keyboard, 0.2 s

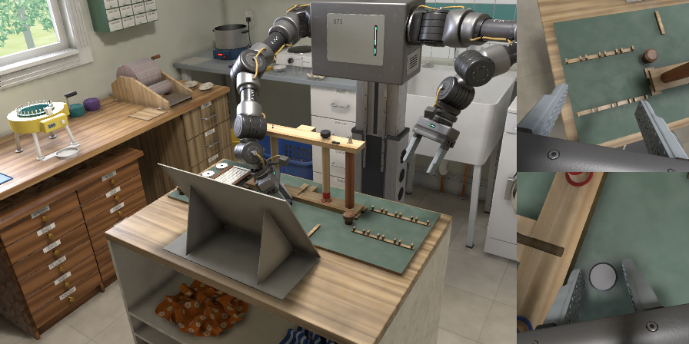R 30 797 1329, 53 85 -5, -10 0 -100, 44. L 394 616 1180, -47 85 -26, -49 -1 87, 78. Base. Camera 826, -4 46 89, 100 8 0

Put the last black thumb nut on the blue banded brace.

R> w1 x40
